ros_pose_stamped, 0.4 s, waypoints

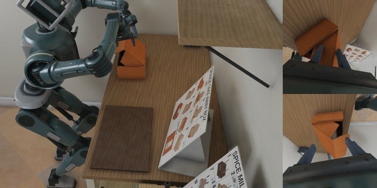R 404 25 216, 20 41 -89, -98 2 -21, 91. L 457 264 134, 30 -63 -72, 61 -45 65, 43. Base. Camera 423 -1293 968, 4 77 -63, 100 -5 1
right_pose: {position: {x: 0.4037, y: 0.0252, z: 0.2158}, orientation: {x: -0.696, y: 0.678, z: 0.075, w: 0.222}}
right_gripper: {position: 0.0913}
left_pose: {position: {x: 0.4572, y: 0.2639, z: 0.1337}, orientation: {x: 0.850, y: 0.367, z: 0.016, w: 0.377}}
left_gripper: {position: 0.0426}
base: {forward: 0.0000, left: 0.0000, turn_left: 0.000}

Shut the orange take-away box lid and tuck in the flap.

right_pose: {position: {x: 0.3999, y: 0.1062, z: 0.1915}, orientation: {x: -0.672, y: 0.727, z: 0.114, w: 0.085}}
right_gripper: {position: 0.0873}
left_pose: {position: {x: 0.4571, y: 0.2646, z: 0.1318}, orientation: {x: 0.850, y: 0.367, z: 0.016, w: 0.376}}
left_gripper: {position: 0.0420}
base: {forward: -0.0005, left: 0.0002, turn_left: 0.000}
